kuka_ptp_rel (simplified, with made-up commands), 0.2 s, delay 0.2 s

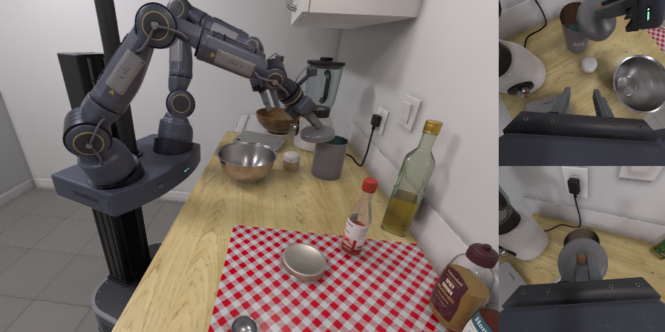R joints -49 52 -24 70 21 25 156, 610 186 195, 55 50 -67, 67 -74 0, 19. L joints 39 -7 29 113 -1 43 149, 429 282 206, 47 -15 -87, -31 -95 0, 43. Torso joints 541. Camera 719 -640 430, -34 83 -44, 92 40 5

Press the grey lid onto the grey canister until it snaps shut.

R: PTP_REL {A1 1.02, A2 4.48, A3 -0.31, A4 -6.87, A5 0.30, A6 2.41, A7 1.14}
R: GRIP(0.0)
